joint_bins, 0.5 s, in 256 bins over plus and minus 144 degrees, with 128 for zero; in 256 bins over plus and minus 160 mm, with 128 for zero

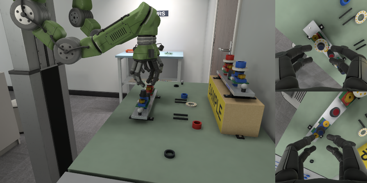R joints -16 -7 39 88 103 165 77, 453 -97 152, 2 -1 -100, 74 68 1, 29, tips 18 -23 146, 18 23 146, -18 23 147, -18 -23 147. L joints -17 -19 58 74 123 146 -80, 441 85 141, 1 -2 -100, 78 -63 2, 44, tips 18 30 130, 18 -30 130, -18 -30 130, -18 30 131. Torso joints 811. Base. Camera 589 -826 366, -22 92 -33, 97 22 -2

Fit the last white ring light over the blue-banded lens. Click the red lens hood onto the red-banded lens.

128 128 128 128 128 128 128 58 128 128 128 128 128 128 128 128 128 128 128 128 128 128 128 128 128 128 128 88 128 128 128 128 128 128 128 128 128 128 128 128 128 129 128 128
